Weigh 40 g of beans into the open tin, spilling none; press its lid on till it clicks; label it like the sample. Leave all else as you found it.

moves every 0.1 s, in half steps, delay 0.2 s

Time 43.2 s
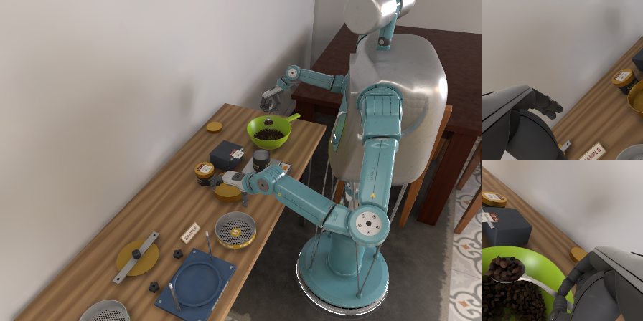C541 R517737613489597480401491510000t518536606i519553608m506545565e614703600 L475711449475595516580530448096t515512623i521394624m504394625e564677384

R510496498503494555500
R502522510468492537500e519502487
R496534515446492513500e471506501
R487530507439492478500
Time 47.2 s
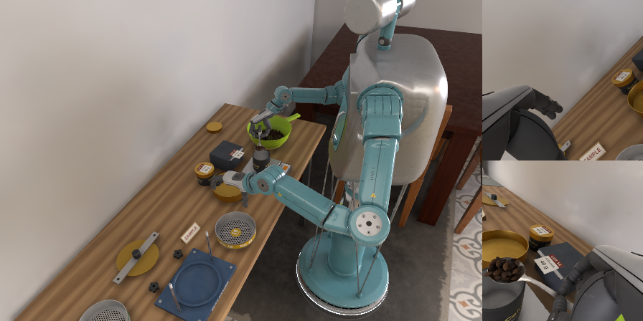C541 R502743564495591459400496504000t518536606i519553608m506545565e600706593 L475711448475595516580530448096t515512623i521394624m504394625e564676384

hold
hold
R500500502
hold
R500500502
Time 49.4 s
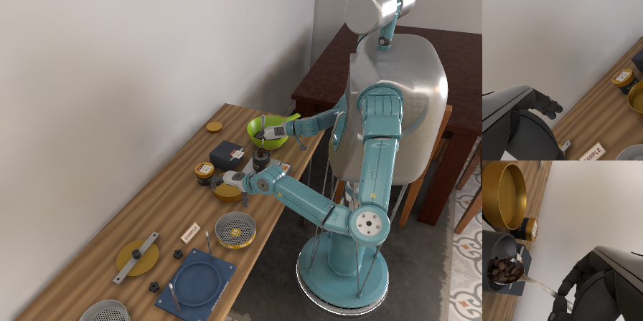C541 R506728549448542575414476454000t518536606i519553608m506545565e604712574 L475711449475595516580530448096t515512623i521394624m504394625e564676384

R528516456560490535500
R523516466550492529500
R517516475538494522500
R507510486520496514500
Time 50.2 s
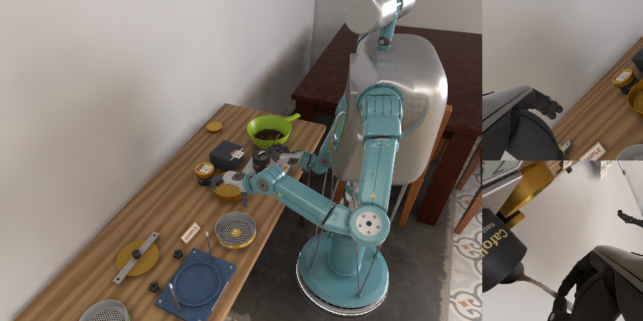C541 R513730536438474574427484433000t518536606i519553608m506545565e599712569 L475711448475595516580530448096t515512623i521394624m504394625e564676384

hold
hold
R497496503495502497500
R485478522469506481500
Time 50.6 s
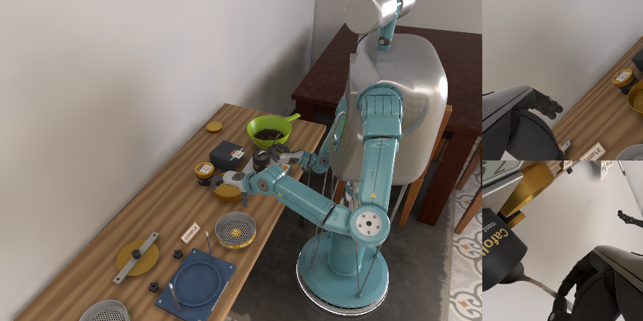C541 R513730536438474574427484433000t518536606i519553608m506545565e599712569 L475711448475595516580530448096t515512623i521394624m504394625e564676384

R470460544438510464500
R463456558419512456500e525500527
R464464564415514455500e511498522
R467476568413512457500e496498519
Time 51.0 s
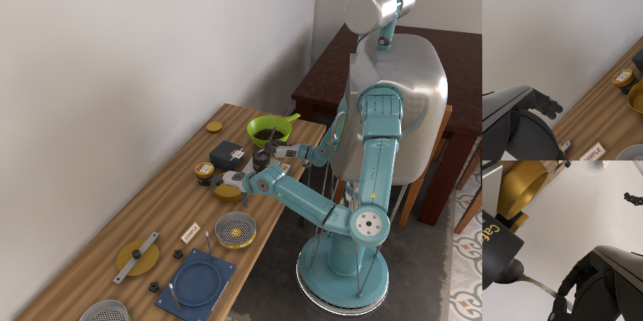C541 R509726543441510580420478443000t518536606i519553608m506545565e604712573 L475711449475595516580530448096t515512623i521394624m504394625e564676384

R470488565416512461500e485496524
R483494539445508476500
R495496512477502491500
R500500500
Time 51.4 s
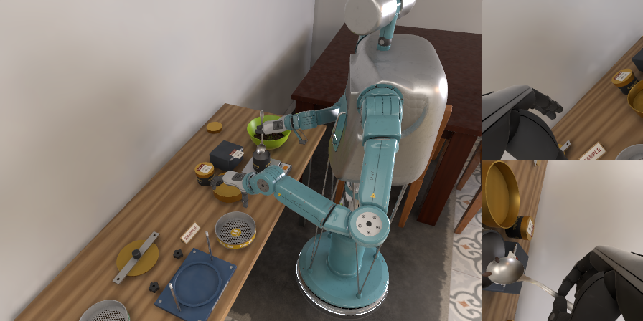C541 R503723556459569560409475466000t517536606i519553608m506545565e602711577 L475711449475595516580530448096t515512623i521394624m504394625e564676384

hold
hold
hold
hold
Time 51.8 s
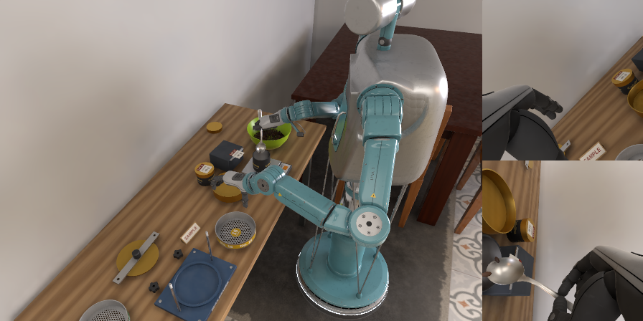C541 R503724556460572557409475467000t517536606i519553608m506545565e602711578 L475711448475595516580530448096t515512623i521394624m504394625e564676384

R504494517495504497500
R508490543488508495500
R513490577481512490500
R518490607476516485500
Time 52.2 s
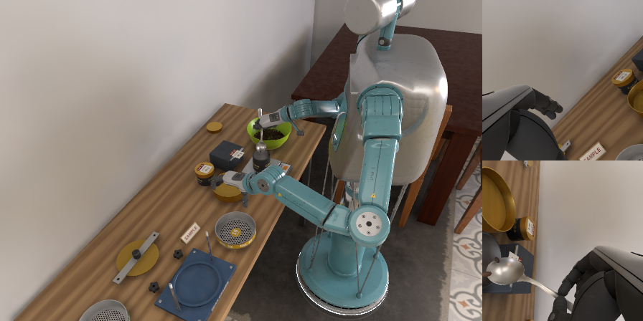C541 R504723559462574555408476470000t517536606i519553608m506545565e602711578 L475711448475595516580530448096t515512623i521394624m504394625e564677384

R524496624473518484500
R526504632474518486500
R526512634476516485500
R524520632476516485500e531460577
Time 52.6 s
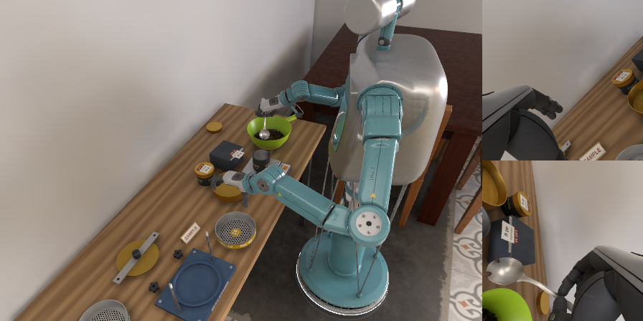C541 R510723585478587543403481487000t517536606i519553608m506545565e608707594 L475711449475595516580530448096t515512623i521394624m504394625e564676384

R522526624474518486500
R521530612474518488500
R516528585479514489500
R511522553486510493500
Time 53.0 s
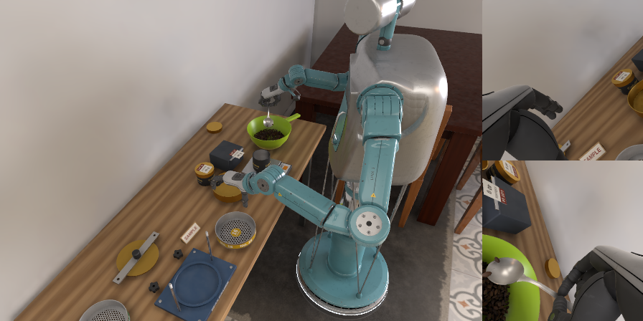C541 R516728611491596527400490502000t517536606i519553608m506545565e614699607 L475711449475595516580530448096t515512623i521394624m504394625e564676384

R504510526
R502504508500502498500
hold
hold
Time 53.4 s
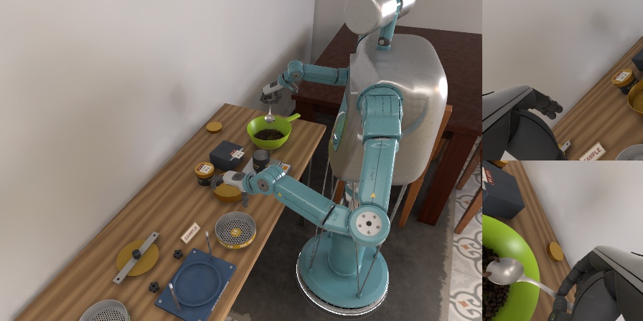C541 R517731618495598521400494507000t517536606i519553608m506545565e615697610 L475711449475595516580530448096t515512623i521394624m504394625e564676384

hold
hold
R500500498
hold
R500500498
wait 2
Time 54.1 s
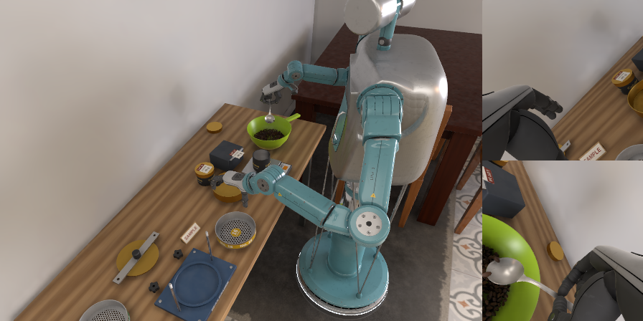C541 R517731618496598522400494507000t517536606i519553608m506545565e614697610 L475711449475595516580530448096t515512623i521394624m504394625e564677384

hold
R516502500512516497500
R533508500527534493500
R544516495542552488500e490534449
R548520493551564481500
R535526490553560479500
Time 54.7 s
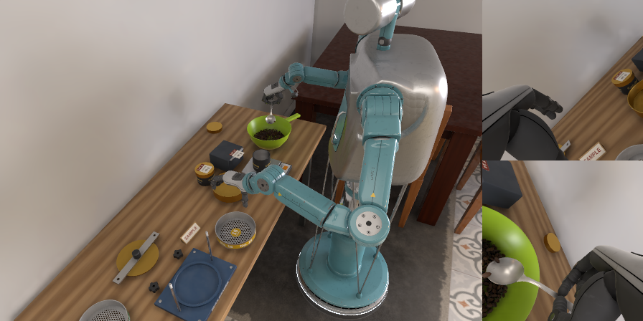C541 R522732619504594534403496522000t517536606i519553608m506545565e614702603 L475711449475595516580530448096t515512623i521394624m504394625e564676384

R519536485547548474500
R501546479538528477500
R490550476527510483500
R489546482514500490500
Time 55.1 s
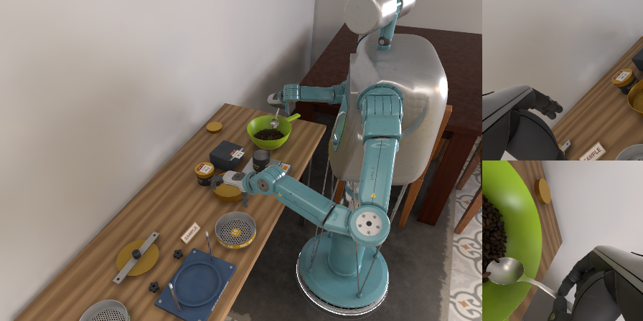C541 R530738617536574556418497557000t517536606i519553608m506545565e602708590 L475711448475595516580530448096t515512623i521394624m504394625e564676384

R490538486503498497500
R482526476491500506500
R470516460482500512500
R463512451477500516500
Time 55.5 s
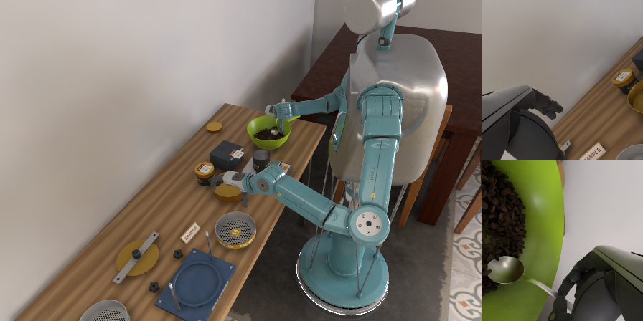C541 R527747613541567562419496558000t518536606i519553608m506545565e598709585 L475711449475595516580530448096t515512623i521394624m504394625e564676384

R464512453476498518500
R475518467469498524500
R490524484460500530500
R502522501456500531500e551502523
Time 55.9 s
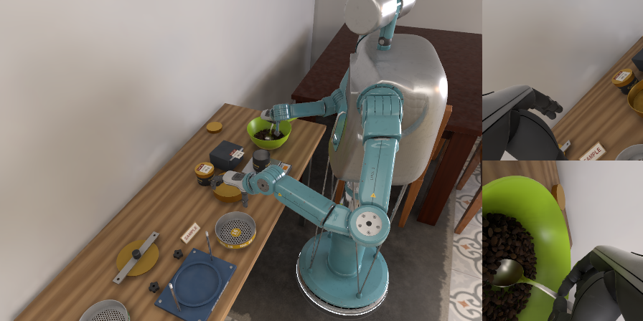C541 R519750603531581550419496558000t517536606i519553608m506545565e597710580 L475711448475595516580530448096t515512623i521394624m504394625e564676384

R509518512458500531500e559498531
R510510516464500529500e556494528
R509500512467500526500e549494523
R506492509472500521500e540494519
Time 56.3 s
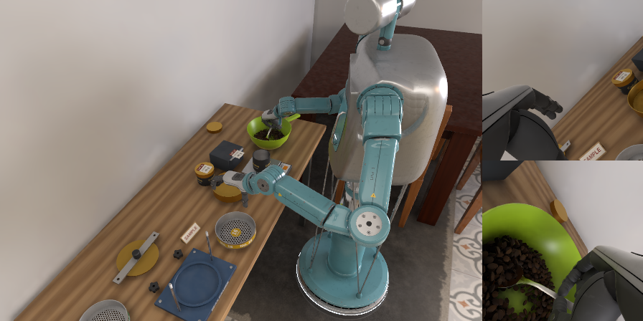C541 R519756602511597522420495560000t517535606i519553608m506545565e608710585 L475711449475595516580530448096t515512623i521394624m504394625e564676384

R506486507476500518500e533492517
R506478509476500518500e531490519
R509472512476500518500e534488523
R512466516474500519500e537486526
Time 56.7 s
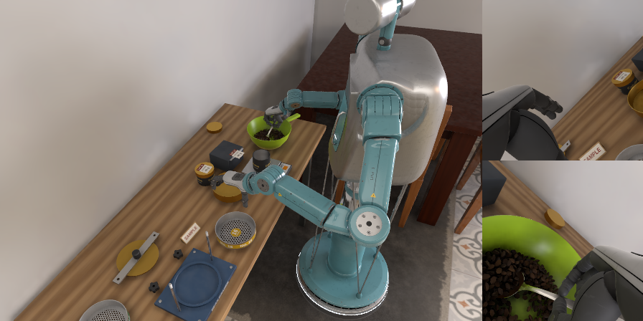C541 R520753603494600502421494561000t517535607i519553607m506545565e616708589 L475711448475595516580530448096t515512623i521394624m504394625e564676384

R512462518474500519500e538482530
R515462521478500518500e539478532
R518462524481500515500
R518470522484500512500
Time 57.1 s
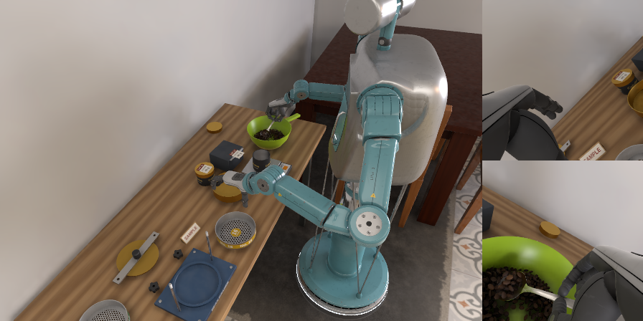C541 R522746606480597483422495562000t517535607i519553607m506545565e625704595 L475711449475595516580530448096t515512623i521394624m504394625e564676384

R512480518488500509500t501504498i501497499
R507492511493500506500
R503498503
R500500502
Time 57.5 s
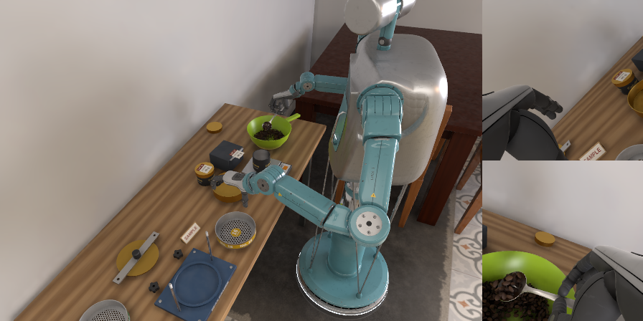C541 R525740610472592474422495562000t517535607i520553607m506545565e630701599 L475711449475595516580530448096t515512623i521394624m504394625e564676384

Rt501505498i500497499
hold
hold
Rt500502499i500498499
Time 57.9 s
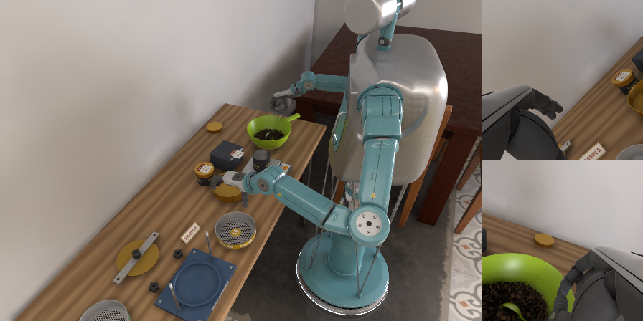C541 R525740610472592473422494562000t518538605i520550606m506545565e630701599 L475711448475595516580530448096t515512623i521394624m504394625e564676384

hold
Rt500502499
hold
Rt500501500i500499500
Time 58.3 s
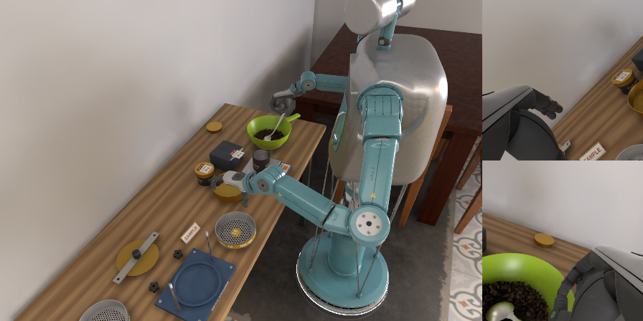C541 R525740610472592473422494562000t518538605i520550606m506545565e630701599 L475711449475595516580530448096t515512623i521394624m504394625e564676384

Rm500499501
Rm500499502
Rm500499503
hold
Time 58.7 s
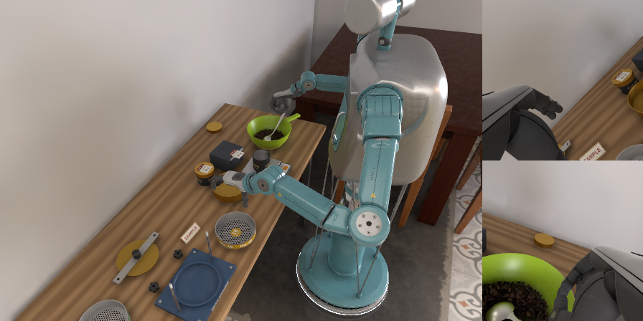C541 R525740610472592473422494562000t517538606i520550607m506544565e630701599 L475711449475595516580530448096t515512623i521394624m504394625e564676384

hold
hold
hold
hold
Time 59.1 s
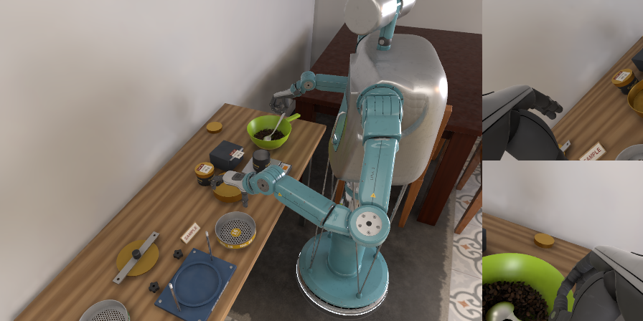C541 R525740610472592473422494562000t517538606i520550607m506543568e630701599 L475711449475595516580530448096t515512623i521394624m504394625e564676384

hold
hold
hold
hold
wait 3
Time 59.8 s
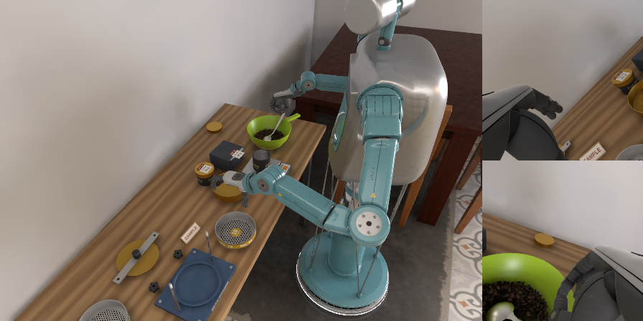C541 R525740610472592473422494562000t517538606i520550607m506543568e630701599 L475711449475595516580530448096t515512623i521394624m504394625e564676384

Ri500499500
Rt501498504i499504506m500500501
Rt501488513i496521517m500500502
Rt498466519i495542518m500499503
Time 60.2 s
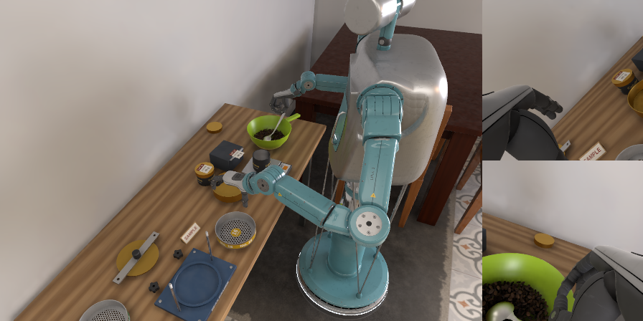C541 R525740610472592473422494562000t517538606i519551607m506543568e630701599 L475711449475595516580530448096t515512623i521394624m504394625e564676384

Rt499456513i497545509m500499504
Rt499467505m500500505
Rt499482499i501513498
Rt499492498i501506499m500501502
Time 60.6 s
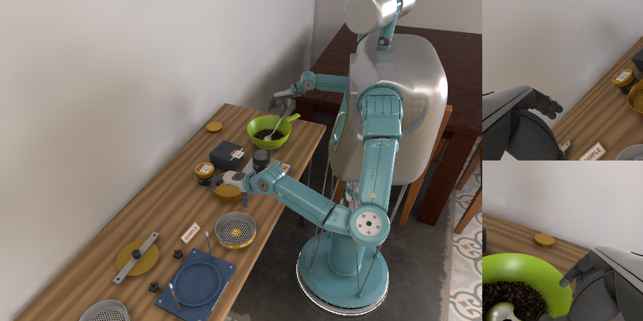C541 R525740610472592473422494562052t517502625i515594626m506542571e630701599 L475711449475595516580530448096t515512623i521394624m504394625e564676384

Rt498494499i500504500
Ri500503499
hold
hold
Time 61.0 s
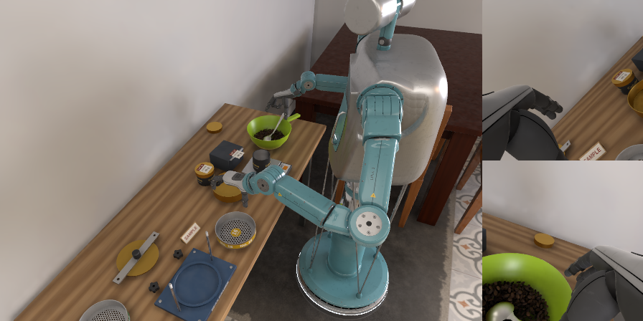C541 R525740610472592473422494562070t515489623i515605624m506543574e630701599 L475711449475595516580530448096t515512623i521394624m504394625e564676384

hold
hold
hold
hold
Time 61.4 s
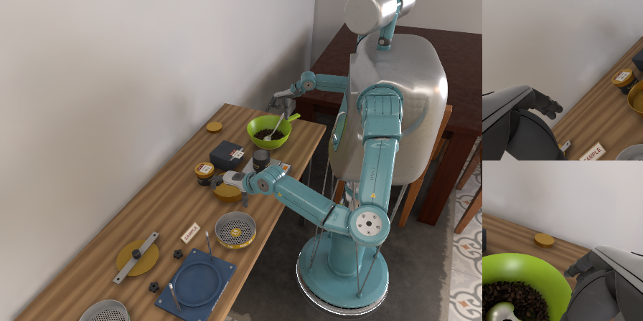C541 R525740610472592473422494562070t515487623i515602625m506543574e630701599 L475711449475595516580530448096t515512623i521394624m504394625e564676384

R502496501t500510502i500495501
R507490504501498504500t500516502i500490501
R513484509502494508500t500516501i500490500
R520482514504490509500t500511500
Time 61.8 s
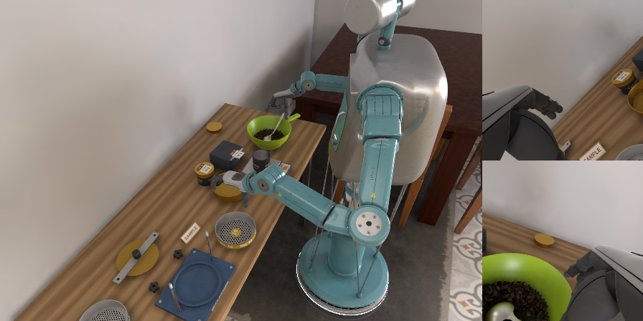C541 R525740610472592473422494562068t515489623i515600626m506543574e630701599 L475711449475595516580530448096t515512623i521394624m504394625e564676384

R526482521505488511500t500510500
R530486524505488513500t500512500i500496499
R533490525506488515500t500512500i500490500
R533496527506488515500t500510500i500489500
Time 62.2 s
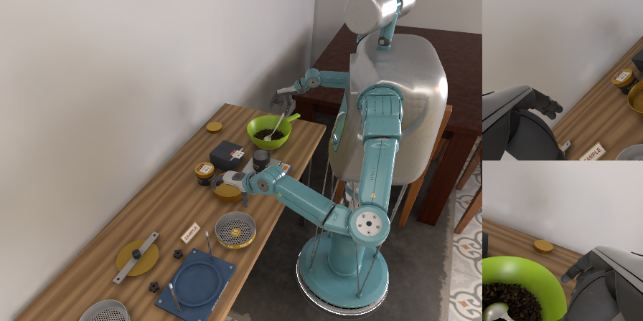C541 R530735614467591474418486556043t515508625i515589626m506543574e639694604 L475711449475595516580530448096t515512623i521394624m504394625e564676384

R533502527506488515500t500509500i500490500
R531508525505488513500t500508500i500489500
R528514524505488513500t500509500i500487500
R523516519505488513500t501500499i500497499
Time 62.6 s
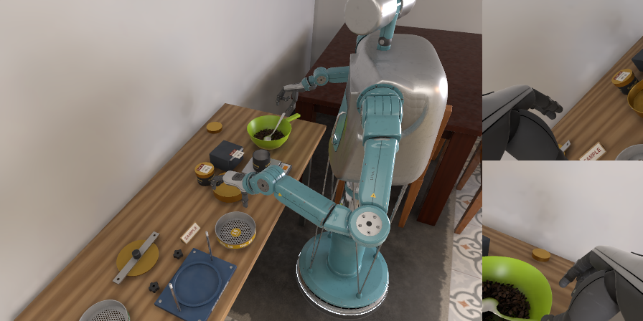C541 R537735619459588475416475548024t515521625i515577626m506543574e647682611 L475711449475595516580530448096t515512623i521394624m504394625e564676384

R515514513504492509500t501506498i501493498m500500498
R510512508501496506500t500503500i500496500m500501500
Rt500502500i500496500m500500499
Rt500503499i500495499m500500498
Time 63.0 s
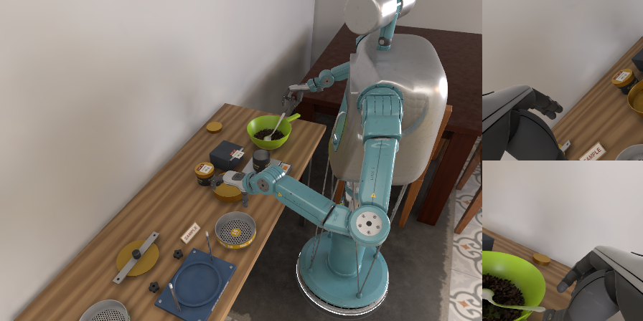C541 R541738623454585475415466540014t516527624i516567625m506544573e646672620 L475711449475595516580530448096t515512623i521394624m504394625e564676384

Rt500500501i500499500m500500501
Rt500501500i500499500m500500501
Rt500504499i500496499m500500499
R500500500t499500500i499502500m500500501
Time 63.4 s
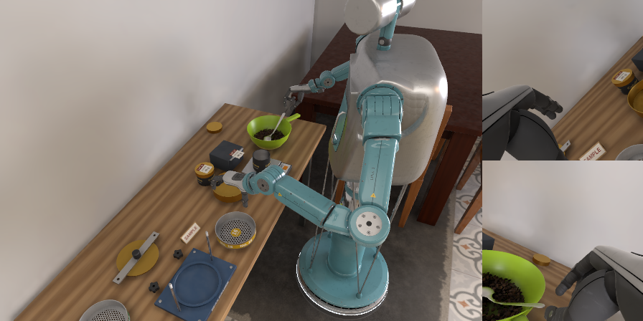C541 R541738623454585474415466540010t515529624i516564625m506544573e646671620 L475711448475595516580530448096t515512623i521394624m504394625e564676384

Rt500503500i500499500m500499500
Rt500504500i500497500m500500497
Rt500498501i500501501m500500499
Rm500500502
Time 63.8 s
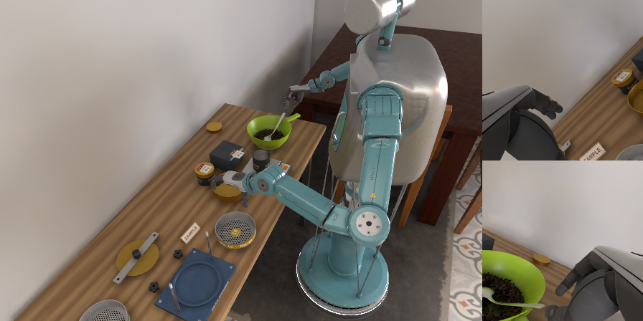C541 R541738623454585474415466540007t515531624i516563625m506543573e646671620 L475711449475595516580530448096t515512623i521394624m504394625e564676384

Rm500500502
Rm500500502
hold
hold
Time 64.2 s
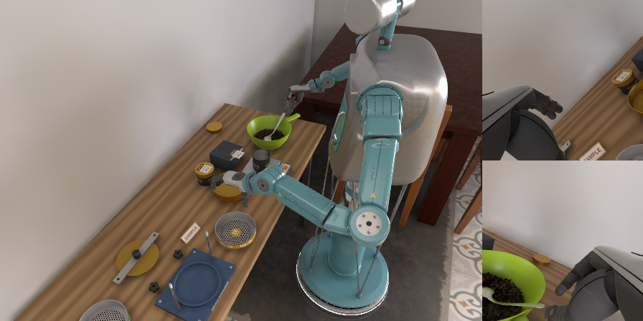C541 R541738623454585474415466540010t515529625i516564626m506543574e646671620 L475711449475595516580530448096t515512623i521394624m504394625e564676384

hold
hold
hold
hold
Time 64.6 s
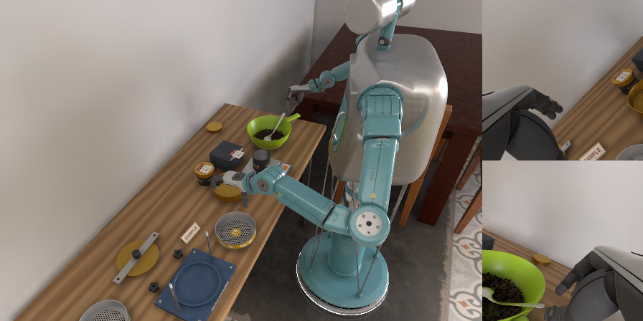C541 R541738623454585474415466540010t515529625i516564626m506543574e646671620 L475711449475595516580530448096t515512623i521394624m504394625e564676384

R495504497504498501500
R490510492509494502500
R487516487511492502500
R484518485511492502500
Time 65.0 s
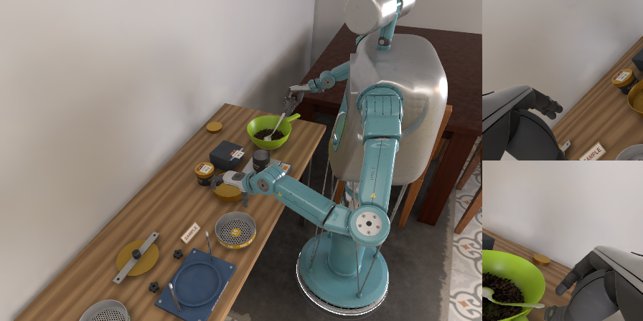C541 R540739623454585476415465539010t515529625i516564626m506543574e645673620 L475711449475595516580530448096t515512623i521394624m504394625e564676384

R487520489507496502500
R490518492
R491516496
R491516496
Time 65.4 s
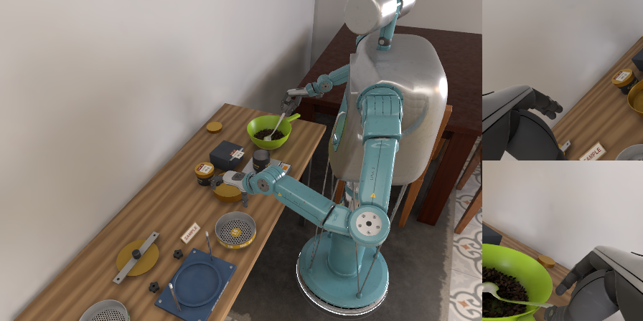C541 R538743620454586479414461533010t515529625i516564626m506543574e643677618 L475711449475595516580530448096t515512623i521394624m504394625e564676384

R493512498
R495510497
R498506499
hold
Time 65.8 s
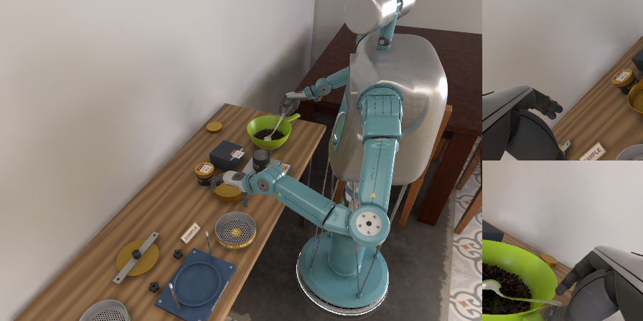C541 R536746620453586479414461533010t515529625i516564626m506543574e641679618 L475711449475595516580530448096t515512623i521394624m504394625e564676384

hold
hold
hold
hold
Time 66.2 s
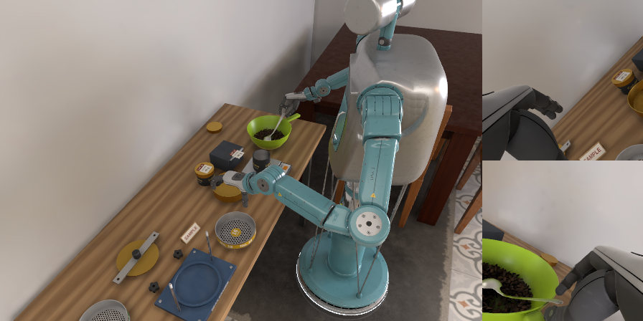C541 R536746619453586479414461533010t515529625i516564626m506543574e641680617 L475711449475595516580530448096t515512623i521394624m504394625e564676384

R500500502
hold
hold
hold
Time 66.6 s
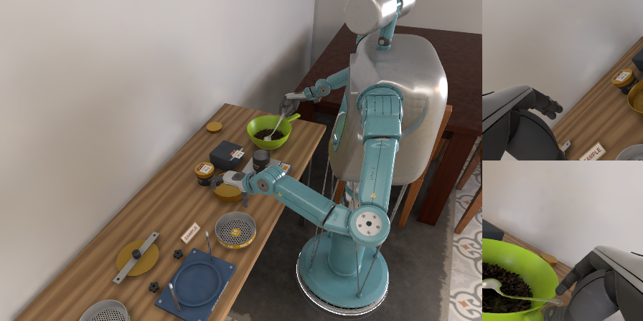C541 R536746620453586479414461533010t515529625i516564626m506543574e641679618 L475711448475595516580530448096t515512623i521394624m504394625e564676384

hold
hold
hold
hold
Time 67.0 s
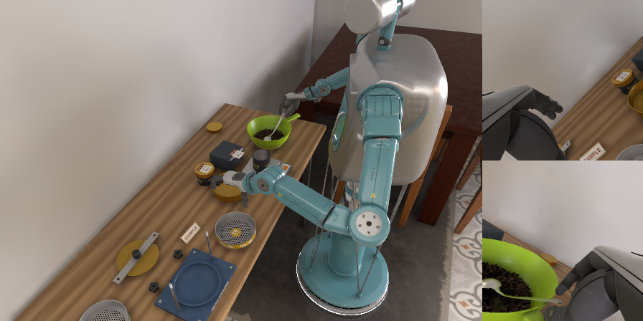C541 R536747620453586479414461533010t515529625i516564626m506543574e641679618 L475711448475595516580530448096t515512623i521394624m504394625e564676384

Rt500504500i500497500
Rt500507500i500494500
hold
Rt500506500i500494500
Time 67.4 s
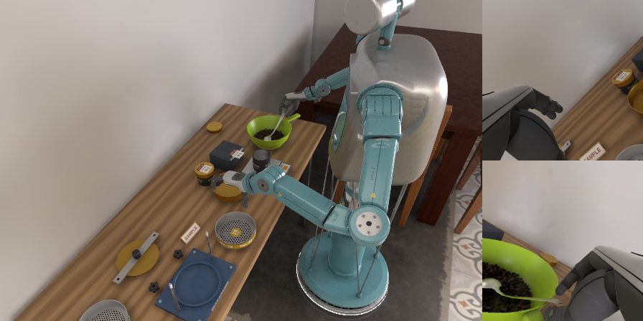C541 R536746620453586479414461533009t515529625i516564626m506543574e641679618 L475711449475595516580530448096t515512623i521394624m504394625e564676384

Rt500506500i501494500
Rt500506500i501494500
Rt500502499i500497499
Rt501505498i501494498m500500499
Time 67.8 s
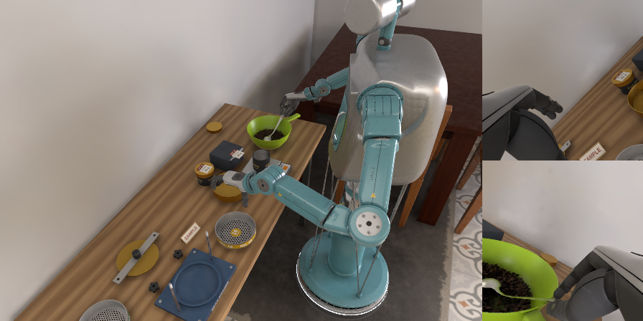C541 R536746620453586479414461533000t515537625i516557626m506543574e641679618 L475711448475595516580530448096t515512623i521394624m504394625e564676384

Rt501509496i502490496m500500497
Rt501511496i502489496
Rm500500497
Ri501489496m500500497
